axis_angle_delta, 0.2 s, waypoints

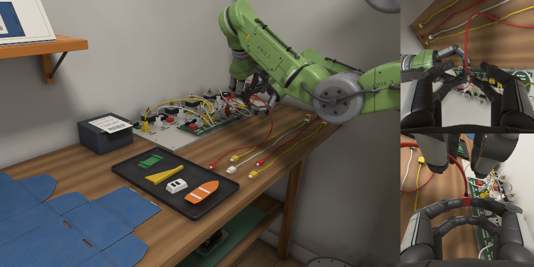R 478 8 87, 43 72 -54, 86 -15 49, 11, tips 18 -14 130, 18 13 130, -18 6 130, -18 -6 130. L 446 49 154, 11 -52 -85, 35 82 -45, 48, tips 18 31 147, 18 -33 147, -18 -21 147, -18 18 147. Base. Camera -28 831 416, 60 -69 -41, -75 -66 1

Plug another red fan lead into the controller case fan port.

right position: 0.0 0.0 0.0; gripper: 0.0; thumb: 0.0 0.4 -0.2; index: -0.1 -0.5 -0.2; middle: 0.0 -0.4 -0.2; ring: 0.0 0.4 -0.2
left position: 0.0 -0.1 -0.3; rotation: -1.00 0.00 0.00 0.7; gripper: 4.8; thumb: 0.0 0.0 0.0; index: 0.0 0.0 0.0; middle: 0.0 0.0 0.0; ring: 0.0 0.0 0.0
base: 0.0 0.0 0.0
